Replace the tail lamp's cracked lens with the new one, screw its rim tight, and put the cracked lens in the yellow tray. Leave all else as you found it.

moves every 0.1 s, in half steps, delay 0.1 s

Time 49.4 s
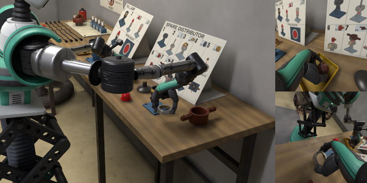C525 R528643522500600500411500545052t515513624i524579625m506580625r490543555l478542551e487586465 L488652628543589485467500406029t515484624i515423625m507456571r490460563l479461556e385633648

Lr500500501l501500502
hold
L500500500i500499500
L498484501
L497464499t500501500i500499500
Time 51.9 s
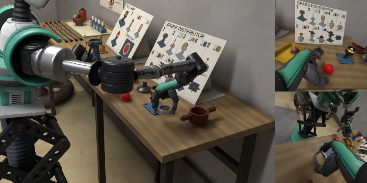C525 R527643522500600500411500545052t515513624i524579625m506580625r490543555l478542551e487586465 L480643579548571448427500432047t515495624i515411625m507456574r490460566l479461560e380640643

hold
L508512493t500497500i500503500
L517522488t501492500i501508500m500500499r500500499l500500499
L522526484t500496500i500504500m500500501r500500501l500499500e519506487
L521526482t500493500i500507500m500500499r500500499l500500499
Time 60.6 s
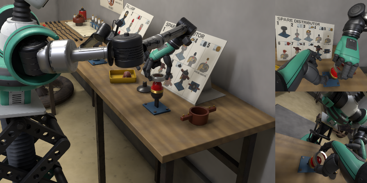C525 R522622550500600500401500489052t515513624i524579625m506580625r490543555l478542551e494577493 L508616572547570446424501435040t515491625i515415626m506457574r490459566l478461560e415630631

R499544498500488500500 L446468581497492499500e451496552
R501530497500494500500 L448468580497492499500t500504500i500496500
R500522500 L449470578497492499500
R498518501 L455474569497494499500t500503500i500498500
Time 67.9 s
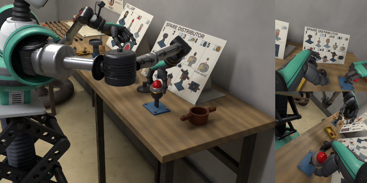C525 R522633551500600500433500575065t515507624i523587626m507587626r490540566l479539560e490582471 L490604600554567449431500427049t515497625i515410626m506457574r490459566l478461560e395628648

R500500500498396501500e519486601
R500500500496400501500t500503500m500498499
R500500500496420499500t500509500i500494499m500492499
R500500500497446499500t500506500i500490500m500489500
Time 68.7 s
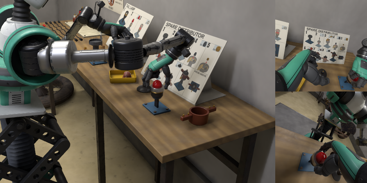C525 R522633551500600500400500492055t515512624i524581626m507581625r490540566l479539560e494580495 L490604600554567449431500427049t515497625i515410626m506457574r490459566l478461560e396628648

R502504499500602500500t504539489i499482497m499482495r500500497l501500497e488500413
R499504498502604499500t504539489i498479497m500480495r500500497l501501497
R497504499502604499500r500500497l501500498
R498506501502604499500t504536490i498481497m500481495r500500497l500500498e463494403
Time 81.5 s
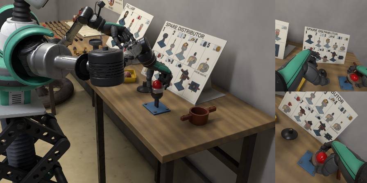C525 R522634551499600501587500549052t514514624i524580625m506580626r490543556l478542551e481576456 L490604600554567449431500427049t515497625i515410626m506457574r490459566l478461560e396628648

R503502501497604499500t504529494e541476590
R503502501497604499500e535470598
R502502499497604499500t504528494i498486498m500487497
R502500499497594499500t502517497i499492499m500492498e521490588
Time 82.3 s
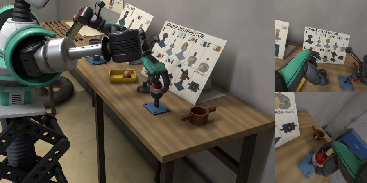C525 R522634551500600501569500428055t513511624i524580625m505581626r490543556l478542551e492571487 L490604601554567449431500427049t515497625i515410626m506457574r490459566l478461560e396628648

Rt501499500i500503500m500503500
Rt501494500i500506500m500506500r500498502l500499502
Rt502494500i500504500m501504500r500499504l500499503
Rt501497500i500502500r500497504l501498506
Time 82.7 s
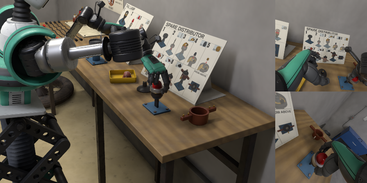C525 R522634551500600500567500426062t514508624i524585625m506585626r490543556l478542551e492571488 L490604600554567449431500427049t515497625i515410626m506457574r490459566l478461560e396628648

R500502500500494500500t501501500r500499506l500499504
R499502498500478500500r500500504l500500503
R499502498500456500500r500500504l500500502
R497502499501426502500e485492435
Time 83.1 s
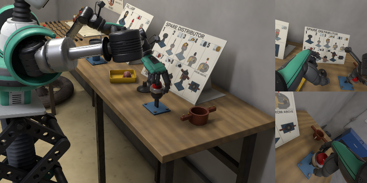C525 R522634551500600500572500431066t515506624i524587625m506587625r490541563l478540557e492571486 L490604601554567449431500427049t515497625i515410626m506457574r490459566l478461560e396628648

R497502499501402502500r500500502
R497502499500392500500l501500501
R497502499500392500500e464516405
R498502501501392502500
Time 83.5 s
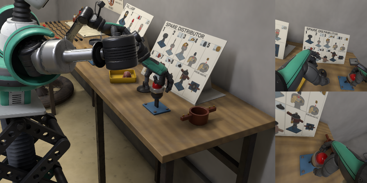C525 R522634551500600500600500490066t515506624i524587625m506587625r490540565l478540558e488572469 L490604600554567449431500427049t515497625i515410626m506457574r490459566l478461560e396628648

R498502501501394502500l500499501
R500502500502402499500
R502500499503408501500e477510466 Le503498501
R502502499503412501500
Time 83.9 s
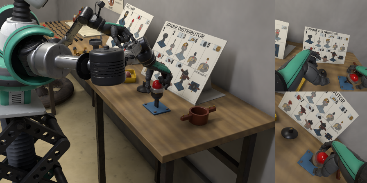C525 R522634551500600499578501563066t515506624i524587625m506587625r490541566l479539559e480577454 L490604600554567449431500427049t515497625i515410626m506457574r490459566l478461560e395628648

R502502499503416501500
R502502499503418501500
R503502501501414502500
R501502502501410502500
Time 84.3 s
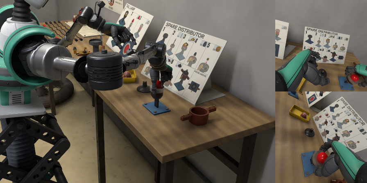C525 R522634551500600499524501597066t515506624i524587625m506587625r490541566l479539560e480578453 L490604600554567449431500427049t515497625i515410626m506457574r490459566l478461560e395628648

R501502502501404502500
R500502500499396503500
R500502500499392503500
R501502502499392503500
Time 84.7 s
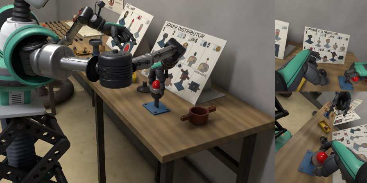C525 R522634551501600500454501589066t515506624i524587625m506587625r490541566l479539560e487581465 L490604600554567449431500427049t515497625i515410626m506457574r490459566l478461560e396628648

R501502502498392501500e532498606
R500500500498396501500t500503500i500498500m500498500e522484603
R500498500498416501500t500508500i500492500m500492500
R500498500496440501500t500512500i500488500m500488500
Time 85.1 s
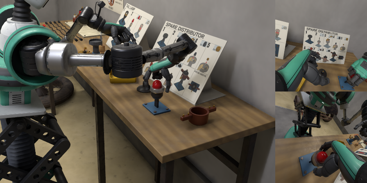C525 R522634551500600501404500529065t515507624i524586625m506587625r490541566l479539560e493581486 L490604600554567449431500427049t515497625i515410626m506457574r490459566l478461560e396628648

R499502498496468499500t500504500i500499500m500499500
R501502497497488499500t501513498i499495499m500496498r500500498l500501498
Rt502528494i498488498m499489496r500500497l501500497
Rt503537490i498481497m499482495l501500497
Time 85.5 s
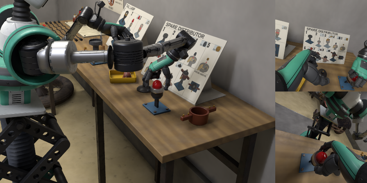C525 R522634551500600500400500500054t515513624i524582625m506582625r490541565l479539559e494581493 L490604601554567449431500427049t515497625i515410626m506457574r490459566l478461560e395628648

R499502498500504500500t503535491r500500497l501501497
R499502498500516500500t504537489i499477496m500479495r500500497l501500498
R499502498499532498500l500500498
R499504498499562498500t505538489r500500497l500500498e492494443
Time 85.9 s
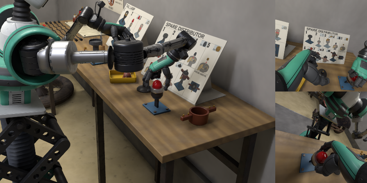C525 R522634551500600500400500505052t514515624i524582625m505581625r490541561l479540555e494581492 L490604601554567449431500427049t515497625i515410626m506457574r490459566l478461560e395628648

R499504498502592499500
R499504498502606499500r499501497l500501498
R499504498502610499500e470496398
R499504498502610499500
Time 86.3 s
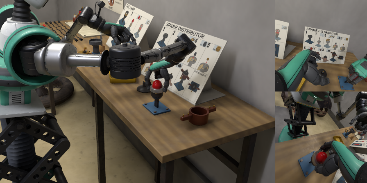C525 R522634551500600499420501561051t514514624i524581625m506580625r490541558l479540553e491581477 L490604600554567449431500427049t515497625i515410626m506457574r490459566l478461560e395628648

R499504498502608499500i497479497m500481495r500501499l500501499
R500504500501602497500e458488426
R498504501501598497500
R498504501504592499500t505539488i498479496r500501499
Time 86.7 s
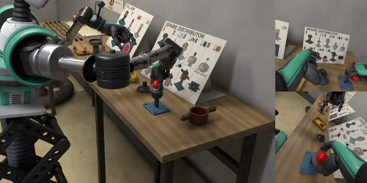C525 R522634551500600499488501599052t514514624i524581625m506580625r490542557l478541551e483580458 L490604600554567449431500427049t515497625i515410626m506457574r490459566l478461560e396628648

R498504501502586499500
R498504501500584500500e492482488
R498504501499586498500
R499504503499588498500e512500515 Le502496499
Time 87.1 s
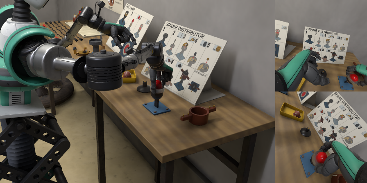C525 R522634551499600500552501586051t514514624i524581625m506580625r490543556l478541551e479577452 L490604600554567449431500427049t515497625i515410626m506457574r490459566l478461560e396628648

R499504503499594498500
R499502503499602498500
R501502502499590498500e534480560
R501502502499562498500
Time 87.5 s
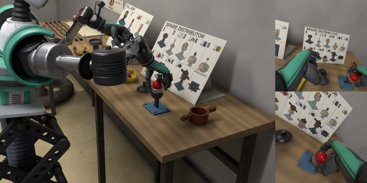C525 R522634551499600500595501532051t514514624i524581625m506580625r490543556l478541551e483576459 L490604600554567449431500427049t515497625i515410626m506457574r490459566l478461560e395628648

R501502502499544498500
R503502501497540499500
R503502501497540499500
R503502501499540498500
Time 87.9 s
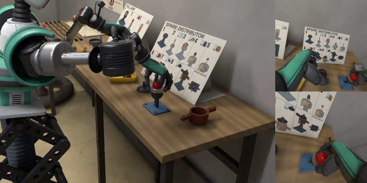C525 R522634551500600501600500493051t513514624i524580625m506580625r490543556l478541551e488574468 L490604600554567449431500427049t515497625i515410626m506457574r490459566l478461560e396628648

R502502499499540498500e510480541
R502500499497540499500t509540488
R502500499497540499500
R502500499500540500500
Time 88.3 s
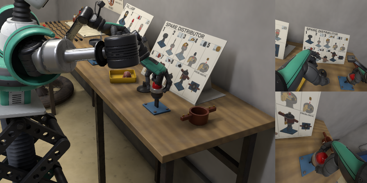C525 R522634551500600500593500464051t512514624i524580625m507580625r490543556l478541551e490572476 L490604600554567449431500427049t515497625i515410626m506457574r490459566l478461560e396628648

R502500499500534500500
R502500499499524498500t512540488
R501500497499518498500
R501500497499516498500t515540488
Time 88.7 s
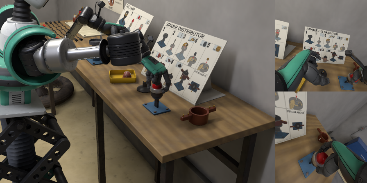C525 R522634551500600501583500444051t509514624i525579625m507581625r490543556l478541551e491572482 L490604601554567449431500427049t515497625i515410626m506457574r490459566l478461560e396628648

R501500497498516501500
R499502498500496500500t517540488m498480495
hold
hold
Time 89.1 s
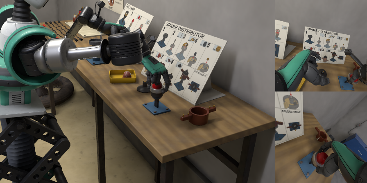C525 R522634551500600501581500441051t510514624i525579625m507580625r490543556l478541551e492573483 L490604601554567449431500427049t515497625i515410626m506457574r490459566l478461560e396628648

hold
hold
Rt508521497i498490499m499490498
Rt501500500i500499500m500499500
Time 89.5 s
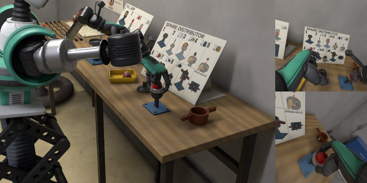C525 R522634551500600501582501443052t512514624i525580625m507580625r490543556l478541551e492573482 L490604600554567449431500427049t515497625i515410626m506457574r490459566l478461560e396628648

Rt500499500i500501500m500501500
Rt501499500i500502500m500502500
Rt501499500i500502500m500502500
Rt501498500i500503500m500502500
Rt502492500i499508500m500507500r500500503l500499501
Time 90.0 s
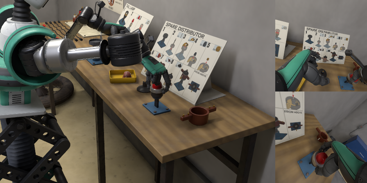C525 R522634551500600501582500442057t511511624i525582625m507582626r490543556l478541551e492573482 L490604600554567449431500427049t515497625i515410626m506457574r490459566l478461560e396628648

Rt503493500i499506500r500499504l500498505
Rt502497500i499502500m499503500r500497504
Rt502501500r500498505l500499503
R500492500500496500500t501499500i499501500m500501500r500499505l501500502
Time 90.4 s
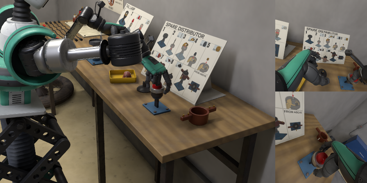C525 R522634551500600501581500442070t514504624i524588625m507589626r490541560l478539555e492573482 L490604600554567449431500427049t515497625i515410626m506457574r490459566l478461560e396628648

R500472500500490500500t501499500r500501503
R500456500500484500500t500496500i500504500m500504500r500500502l501500502
R498448501500480500500t500497500r500500502l500500502
R499444496500478500500t500496500i500505500m500504500e487474475
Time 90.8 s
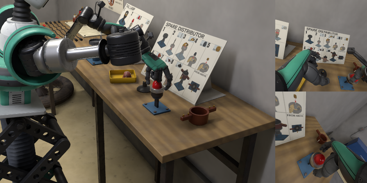C525 R522629551500600501585500448072t515503624i524590625m507590626r490540564l479539557e491571480 L490604600554567449431500427049t515497625i515410626m506457574r490459566l478461560e396628648

R497444486499478498500t500497500i500504500m500504500l500500501
R495450468502476493500t500496500i500505500m500504500
R493460445503472486500t500496500m500504500
R493468428505470483500t500496500i500504500m500504500
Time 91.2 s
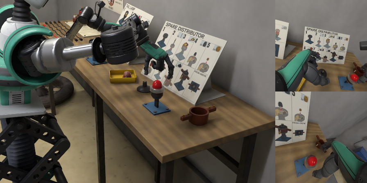C525 R521616548503600501593498463082t515498624i524596626m506595626r490540566l478539559e487567471 L490604601554567449431500427049t515497625i515410626m506457574r490459566l478461560e395628648

R491472421507470483500t500497500m500503500
R490476429505472483500t500497500i500503500m500503500
R491482446503478486500
R496490465503488490500
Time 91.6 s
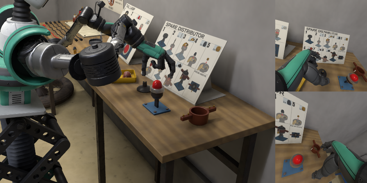C525 R520609532515599507598486484092t515494624i524600626m506600626r490540566l479539559e475574448 L490604600554567449431500427049t515497625i515410626m506457574r490459566l478461560e395628648

R499498485
hold
hold
hold
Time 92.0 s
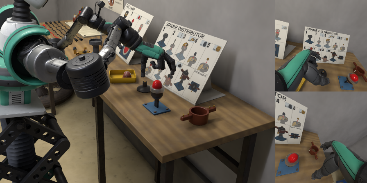C525 R520608528519598510598482489094t515493624i524601625m506601626r490540566l479539559e470577442 L490604600554567449431500427049t515497625i515410626m506457574r490459566l478461560e395628648

hold
hold
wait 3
R500502500500498500500
hold
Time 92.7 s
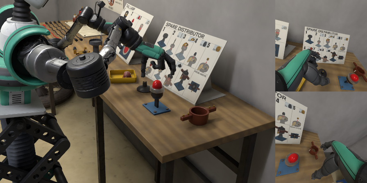C525 R520608528519598509598482489094t515493624i524601625m506601626r490540566l479539559e470577442 L490604600554567449431500427049t515497625i515410626m506457574r490459566l478461560e395628648

hold
hold
hold
hold
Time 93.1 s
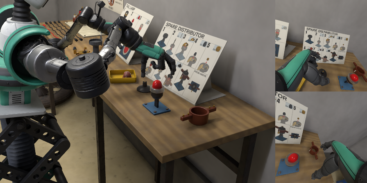C525 R520608528519598510598482490094t515493624i524601626m506601626r490540566l479539559e470578442 L490604600554567449431500427049t515497625i515410626m506457574r490459566l478461560e395628648

hold
hold
hold
hold
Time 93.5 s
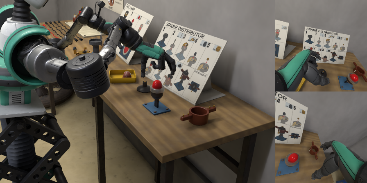C525 R520608528519598510598482490094t515493624i524601626m506601626r490540566l479539559e470578442 L490604600554567449431500427049t515497625i515410626m506457574r490459566l478461560e395628648

done
